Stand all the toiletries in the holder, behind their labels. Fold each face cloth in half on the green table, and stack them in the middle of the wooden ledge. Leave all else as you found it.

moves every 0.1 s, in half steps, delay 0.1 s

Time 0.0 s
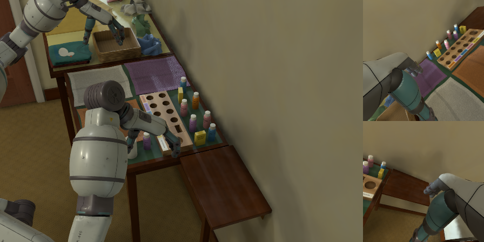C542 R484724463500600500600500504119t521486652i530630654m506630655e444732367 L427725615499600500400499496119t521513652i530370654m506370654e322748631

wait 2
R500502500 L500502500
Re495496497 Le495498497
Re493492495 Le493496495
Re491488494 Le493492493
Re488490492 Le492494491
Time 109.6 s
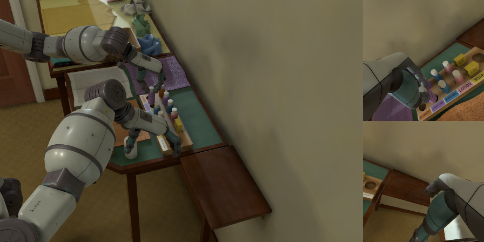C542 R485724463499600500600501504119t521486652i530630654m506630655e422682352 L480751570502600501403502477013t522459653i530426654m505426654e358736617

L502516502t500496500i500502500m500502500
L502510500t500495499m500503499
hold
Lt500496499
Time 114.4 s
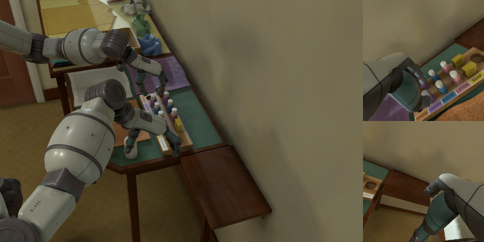C542 R485724463499600500600501504119t521486652i530630654m506630655e422682352 L478751566504600500403504478032t522469653i530416655m506416654e357738616

L459498433500506502500
L456502429500506502500
L458500429
L458502429500504500500
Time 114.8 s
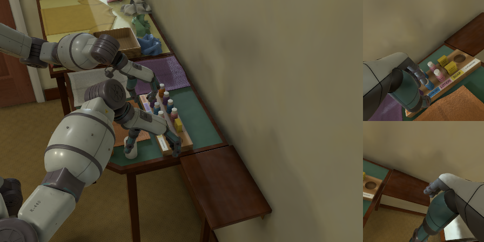C542 R485724463499600500600501504119t521486652i530630654m506630655e422682352 L471751555504600500402504481032t522469653i530416655m506416654e356741613

L456500429500506502500e504514479
L456502431500506502500e504514479
L456500429500506502500e505516475
L456502427e504520469
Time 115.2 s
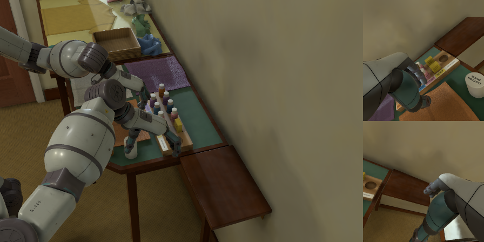C542 R485724463499600500600501504119t521486652i530630654m506630655e422682352 L462751541504600500401504484032t522469653i530416655m506416654e356744608

L458498429500504500500
L458500431500506500500
L456500429
L456502429500504502500
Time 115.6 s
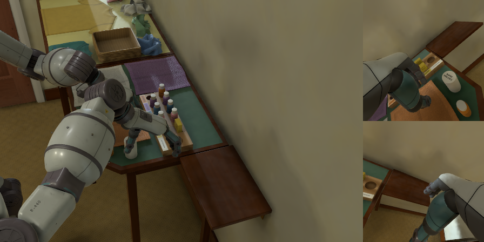C542 R485724463499600500600501504119t521486652i530630654m506630655e422682352 L454751526504600500401504488032t522469653i530416655m506416654e357748602

L458502429500506502500
L464512440e505514471
L468522451500504500500
L480536471
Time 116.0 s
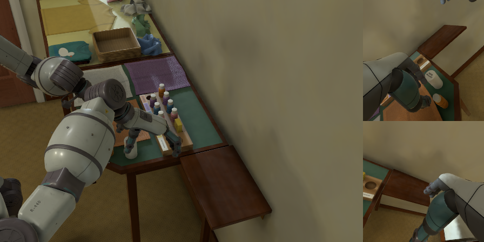C542 R485724463499600500600501504119t521486652i530630654m506630655e422682352 L444752512504600501400504491032t522469653i530416655m506416654e357752593

L491542487
L498542498
L500532500
L500524500
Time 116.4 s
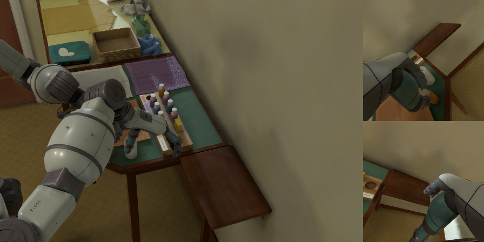C542 R485724463499600500600501504119t521486652i530630654m506630655e422682352 L443759509504600501400504492032t522469653i530416655m506416654e354754593

L500514500
L500508500
hold
hold
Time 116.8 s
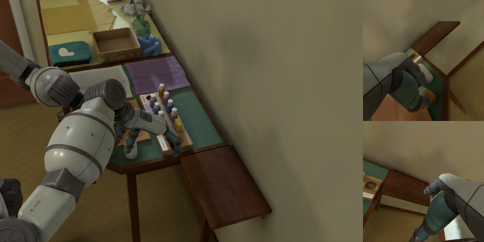C542 R485724463499600500600501504119t521486652i530630654m506630655e422682352 L442762509504600500400504492032t522469653i530416655m506416654e352755593

hold
L498500502t500497500i500504500m500503500
L497500505t500495500i500505500m500504500
Li500505500m500504500
Lt500496500i500506500m500504500
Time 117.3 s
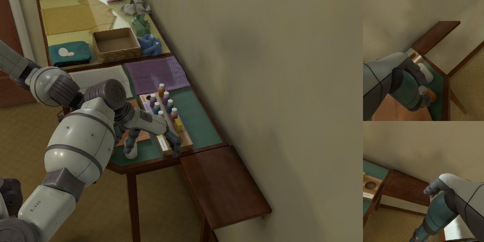C542 R485724463499600500600501504119t521486652i530630654m506630655e422682352 L442763509504600500400504492026t522466653i530420655m506419654e351755593

Lt500497500m500504500
Lt500497500m500504500
Lt500497500
Lt499500500i500501499m500499500
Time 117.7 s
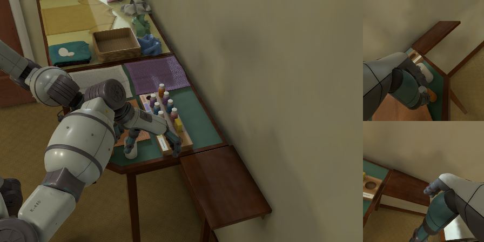C542 R485724463499600500600501504119t521486652i530630654m506630655e422682352 L442763509504600500400504492017t522461653i530425655m506424654e351755593

L500500502t500496499i500504499m500501500
Lt500493498i500507498m500502499
Lt500496499i500504499m500502499
Lm500501500
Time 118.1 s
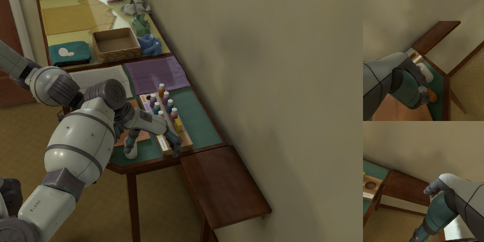C542 R485724463499600500600501504119t521486652i530630654m506630655e422682352 L442763510504600500400504492013t521460652i530427654m506425653e351755594

Li500503499
Li500504499
Lt501496499
L500498500
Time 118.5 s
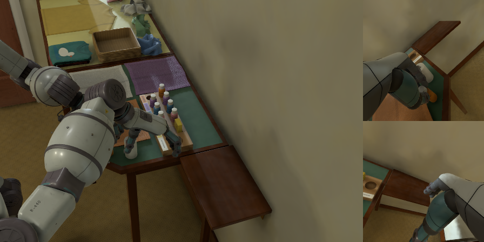C542 R485724463499600500600501504119t521486652i530630654m506630655e422682352 L442763510504600500400504492014t521460653i530427654m506425654e351755594

L500494500
L500486500
L500480500e516494501
L500470500
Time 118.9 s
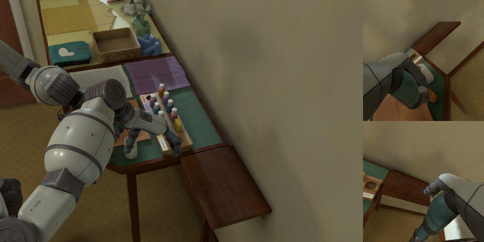C542 R485724463499600500600501504119t521486652i530630654m506630655e422682352 L442760510504600500400504492013t521460652i530427654m506425654e352754594

L500464500
L501456504
L505454517
L511462535500498502500
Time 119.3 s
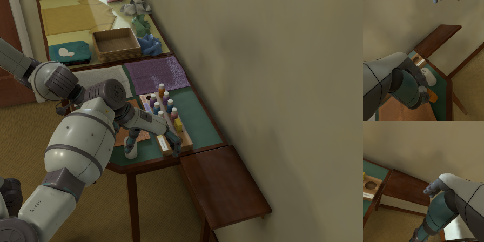C542 R485724463499600500600501504119t521486652i530630654m506630655e422682352 L442753510504600500400504492013t521460652i530427654m506425654e355754593

L513480557500496502500
L518494572500494500500t502496499i499505499m500501500e483480548
L519498578
L519498578500496500500t502495499
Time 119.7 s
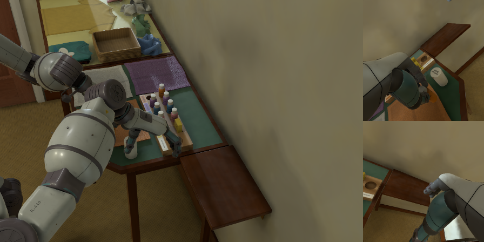C542 R485724463499600500600501504119t521486652i530630654m506630655e422682352 L446750524504600500401504489013t521460653i530427655m506426654e354749602

L519500578500494500500
L519500580500494500500
L519500580500494500500
L519500580502494500500e474474546
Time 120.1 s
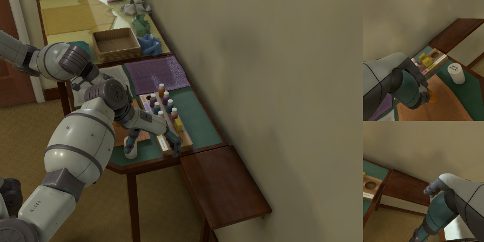C542 R485724463499600500600501504119t521486652i530630654m506630655e422682352 L450750539503600500401503485013t522460653i529427655m506426654e349745610

L519500578t501496500e476474545
L519498580500496500500t501497500i500504499e476474543
L519500578500494500500e475478537
L521498577500494498500t501498499i500503499
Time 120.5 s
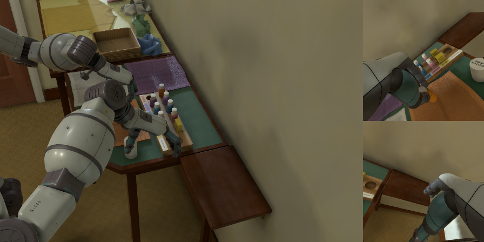C542 R485724463499600500600501504119t521486652i530630654m506630655e422682352 L453750553503600501402503483014t522461653i529427655m506426654e345742617

L521500577500494498500i500502499m500499500
L525502577500494500500t500499499
L532500573500494500500t500499500
L541498567t500497499i500503499
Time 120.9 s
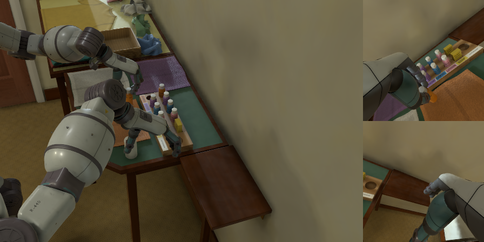C542 R485724463499600500600501504119t521486652i530630654m506630655e422682352 L459750570503600501402503478015t521462653i530427654m506425654e341736624

L548500560t501493499i500504499m500501500
L554498547
L556498536i500505499
L552500525t501495499m500501500
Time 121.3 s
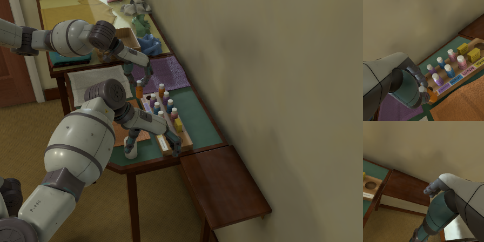C542 R485724463499600500600501504119t521486652i530630654m506630655e422682352 L468750579503600501403503478013t521460653i530427655m506426654e343734626

L545506520t501497499i500505499e528492499
L531512514t501498500i500504499
L518518509t501499500i500503499
L507520503i500502499m500499500
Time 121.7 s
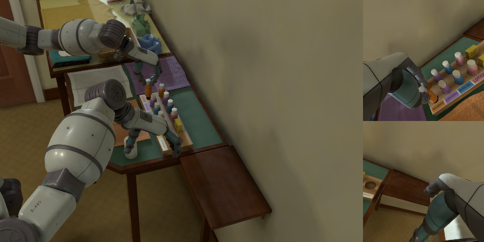C542 R485724463499600500600501504119t521486652i530630654m506630655e422682352 L476752583503600501403503478014t521461653i530428655m506426654e349733625

L502516500
L500508500t500499499
L500504500i500501500
Lt500499500
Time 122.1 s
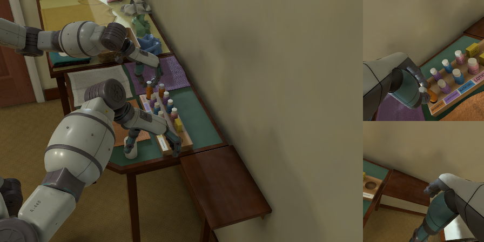C542 R485724463499600500600501504119t521486652i530630654m506630655e422682352 L476754583503600501403503478015t522462653i530428655m506425654e349734624

Lt500498500
Lt501496499i499503499m500501500
L500500500502500500500t501497499i499502499
L500500500506500497500
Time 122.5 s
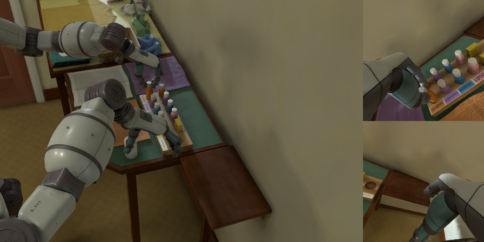C542 R485724463499600500600501504119t521486652i530630654m506630655e422682352 L476754583503600501403504478014t522461653i530427655m506426654e348734624

L500502498509500496500t500499500
L500504498507500497500t500498500
L502504500t500497500i500503500
L500506502t500497500
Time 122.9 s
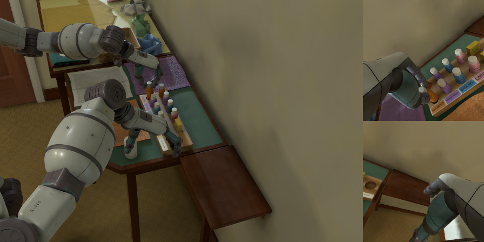C542 R485724463499600500600501504119t521486652i530630654m506630655e422682352 L476755583505600506403507478014t521461653i529427655m506426654e348734624

L500508500t500498500i500502500
L500512500
L500514500
L500516500t500499499
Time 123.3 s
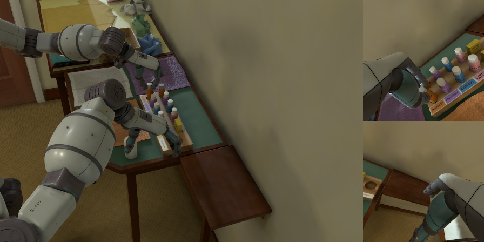C542 R485724463499600500600501504119t521486652i530630654m506630655e422682352 L476757584505600506403507478014t521461654i529427655m506426654e348735624

L500516500
L500514500
L500512500
L500508500
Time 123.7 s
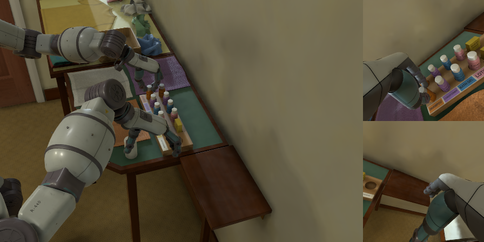C542 R485724463499600500600501504119t521486652i530630654m506630655e422682352 L476760584505600506403507478015t521462653i529428655m506426654e347736623

L500506500
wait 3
Lt500499500i500501500
Lt500499500i500501500
Lt500501500i500499500m500499500
Lt500501500
Lt500502500i500498500m500498500
Lt500502500i500498500m500498500
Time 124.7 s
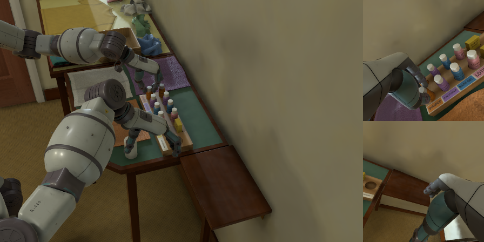C542 R485724463499600500600501504119t521486652i530630654m506630655e422682352 L476761584505600506403507478016t521463653i529427655m506425654e346736623

Lt500505500i500494500m500494500
Lt500504500i500492500
Lt500502500
Lt501499500i500497499
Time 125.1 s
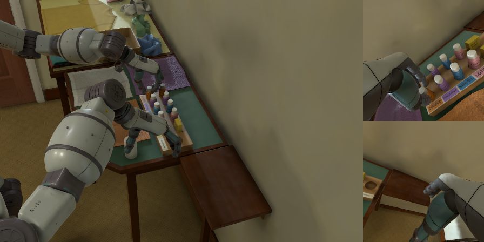C542 R485724463499600500600501504119t521486652i530630654m506630655e422682352 L476761584506600506403507478025t521467653i530422655m506420654e346736623

hold
hold
Lt500499500
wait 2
R498502502t500503501i500497501m500497500 L500498500
R497504507500498500500t500506501i500493501m500493500 L500494500
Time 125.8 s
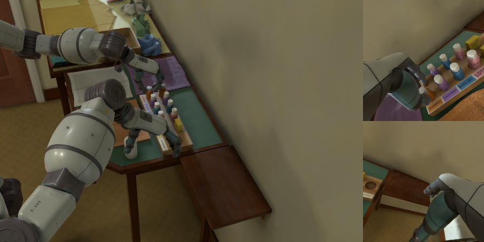C542 R485724463499600500600501504119t521486652i530630654m506630655e422682352 L476761584505600506403507478026t521466653i530419654m506419654e346736623

R492506514t500510501i500490501m500490500 L500490500
R490508520500496500500t500511501i500490500m500489500 L500486500
R487512529500496500500t500511500i500490500m500489500 L500482498
R484514534500494498500t500511500i500490500m500489500 L498476498
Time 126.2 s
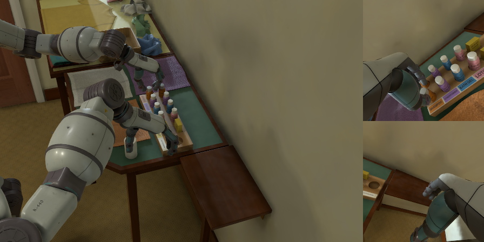C542 R483726466499600500600501506100t522498653i530618655m506619654e423684353 L476758583506600506403507478026t521466653i530419654m506419654e347736623

R481518540500492498500t500510500i500489500m500489500 L494472499
R476520547500492498500t500510500i500489500m500489500 L487468498
R475522552500492500500t500502500i500500499m500499500 L479470496500498502500
R474524554502490500500t500511500i500495500m500497500 L473476495
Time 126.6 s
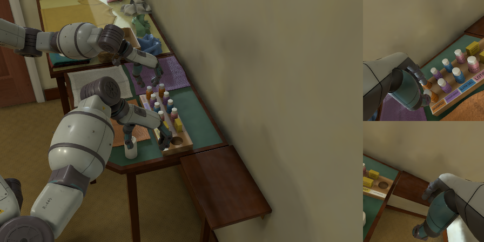C542 R479729475501600500599499511074t522510654i530604655m506605654e427689358 L475753583506600506403507478026t521465653i530419654m506419654e347734624

R474524554502490498500t500499500i500498500m500498500e519528533 L466484494498498502500e484492511
R472524554500490498500t500503500i500495500m500495500 L462492495496496503500e478494512
R472522556500490498500t500504500i500496500m500498500 L462496493496496503500
R474526556500490500500t501515498i500491499m500496499 L462502493498496502500
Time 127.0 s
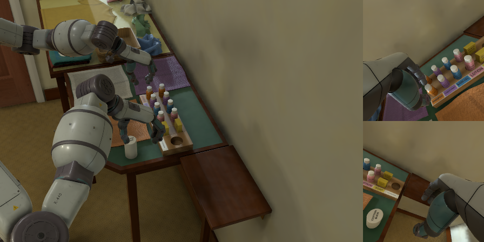C542 R474734485502600500598498518069t521513654i530602655m506603655e431695365 L468750582504600505403505475026t521465653i530419654m506419654e344733626

R474524554502490500500t500501500i501500500m500499500 L462500493498496502500
R474524554502490500500i500502500 L460500493498496502500
R472524554500490498500 L460500493
R474524554500490498500e516528544 L462500493498498502500
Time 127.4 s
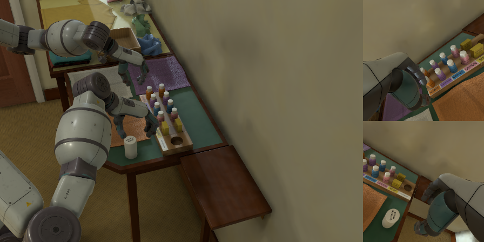C542 R468739498502600501597498525064t521516654i530600654m506601654e435705376 L459750580503600504404504473026t521465653i530419654m506419654e338734628

R476526554500490498500i500501500e514524540 L462500493496498503500
R477532551502488498500e509526535 L462500493496496503500
R480542543 L460500493498496502500
R483552530 L460502491499496504500
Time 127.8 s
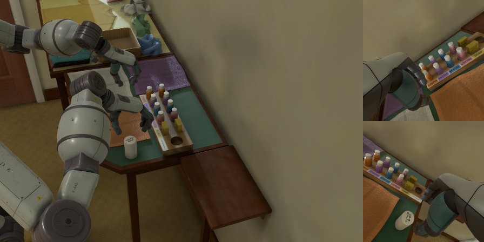C542 R464744507503600501595497532066t521515654i530601654m506602654e437708382 L452750579502600502404503471026t521465653i530419654m506419654e334734629

R489554518 L464498493
R496558509 L466500494498498502500
R498554502 L469502496498498502500
R498546500e489510494 L473500495
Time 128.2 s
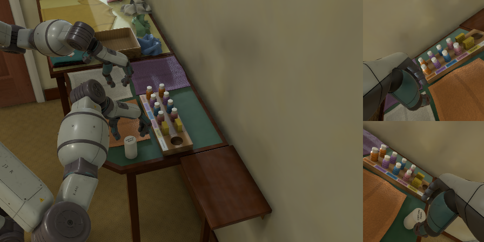C542 R462756510503600501595497532066t521515654i530601654m506602654e435715386 L445750578501600501405501469026t521465653i530419654m506419654e329734629

R500534500 L478500494498498502500
R502528500 L483500495
R500522500 L489500498
R500514500 L492500500
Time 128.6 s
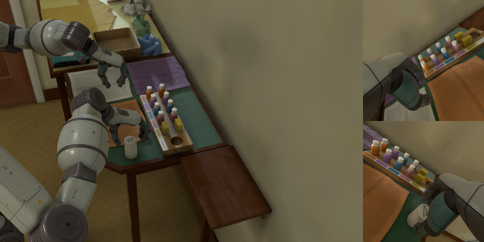C542 R462762510503600501595496532066t521515654i530601654m506602654e433717385 L440750577500600501405500468026t521465653i530419654m506419654e326734630

L496500501500498500500
hold
hold
Rt500502500i500498500m500498500
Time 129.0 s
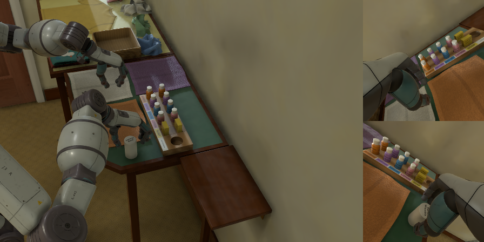C542 R462764510503600501595496532066t521515654i530601654m506602654e432718385 L440750577500600501406500467026t521465653i530419654m506419654e325734630

Rt500505500i500495500m500495500
Rt500508500i500491500m500492500
Rt500511500i500489500m500490500
Rt500501500i500498500m500497500
Rt500503499i500498500m500499500
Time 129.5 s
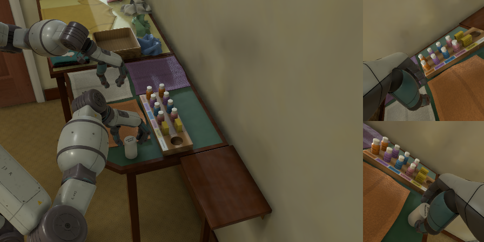C542 R462764510503600501595496532047t522524654i530591654m506592655e432718385 L440750577500600501406500467026t521465653i530419654m506419654e325734630

Rt500500499i500499500m500499500
Rt500504500i500495500m500495500
Rt500504500i500495500
Rm500496500
